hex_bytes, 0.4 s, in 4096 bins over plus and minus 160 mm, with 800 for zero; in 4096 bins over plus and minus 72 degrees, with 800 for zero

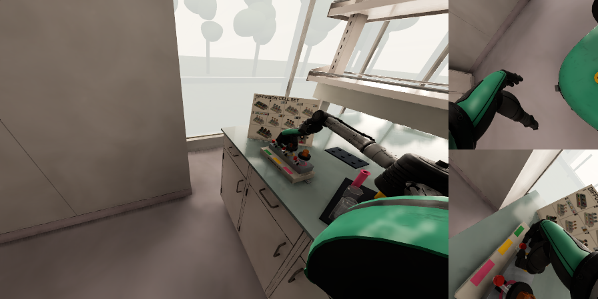R 318 388 623, 0 100 0, -59 0 80, 7, tips 17 30 106, 18 61 108, 7 44 74, -10 40 66, -22 39 60. L -310 919 -184, -7 98 -20, 46 -14 -87, 96, tips 15 12 123, 21 -106 124, 4 -106 125, -13 -107 122, -28 -104 102. Base. Head -32 28. Camera 1338, 3 55 84, 100 -5 0

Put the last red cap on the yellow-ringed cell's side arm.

800800800800800800F797FD82D7F88017D87F08008007E58018007F280A8007E6800800800800800800000800800800800800800800800800800800800800800800800800800800800
